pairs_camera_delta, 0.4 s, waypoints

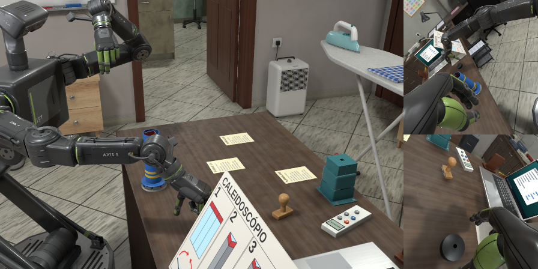R -12 216 1180, 0 89 45, 98 8 -17, 96, tips 15 -9 124, 24 103 125, 6 104 125, -10 40 66, -22 39 60. L -339 -227 1517, 1 90 43, -31 -41 86, 7, tips 15 -36 125, 23 -57 125, 6 -58 126, -10 -40 66, -21 -39 60. Base. Camera 796, 0 -90 -44

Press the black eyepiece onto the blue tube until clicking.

R: position x=+4 y=+38 z=+19 rotation rx=+0.1 ry=-0.1 rz=+0.0 grip=-18 thumb thumb_x=+0 thumb_y=+10 thumb_z=+1 index index_x=+0 index_y=-10 index_z=+1 middle middle_x=+0 middle_y=-8 middle_z=+0 ring ring_x=+0 ring_y=+0 ring_z=+0 little little_x=+0 little_y=+0 little_z=+0 | L: position x=+0 y=+0 z=+0 rotation rx=+0.1 ry=+0.0 rz=+0.0 grip=-1 thumb thumb_x=+0 thumb_y=+0 thumb_z=+0 index index_x=+0 index_y=+0 index_z=+0 middle middle_x=+0 middle_y=+2 middle_z=-1 ring ring_x=+0 ring_y=+0 ring_z=+0 little little_x=+0 little_y=+0 little_z=-1 | base forward=+0 left=+0 turn_left=+0.0
